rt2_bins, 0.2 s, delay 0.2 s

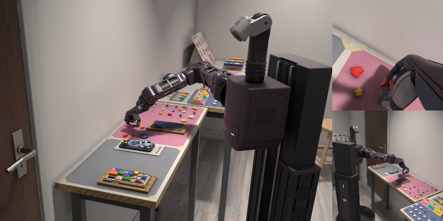R 372 -530 847, 0 0 -100, 67 -75 0, 7, tips 14 24 90, 15 52 92, 6 36 60, -9 34 53, -18 33 49. Base. Camera 612 1012 1500, -24 -91 -34, -97 24 3

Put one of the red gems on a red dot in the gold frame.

0 132 152 132 128 128 175 236 128 128 128 128 128 128 128 128 128 128 128 128 128 128 128 128 128 128
